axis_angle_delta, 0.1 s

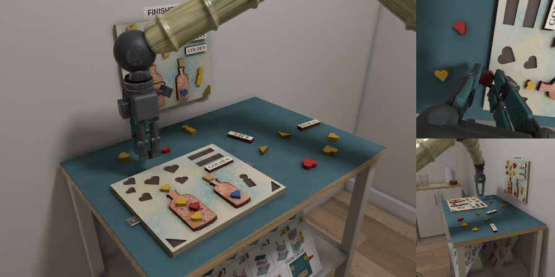R 768 185 69, 1 0 -100, -96 29 -1, 24. Base. Camera 157 582 477, 63 -62 -47, -71 -70 -2

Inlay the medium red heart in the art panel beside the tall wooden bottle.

position: -1.8 1.5 0.0; rotation: 0.00 0.00 1.00 19.0; gripper: 1.8
base: 0.0 0.0 0.0
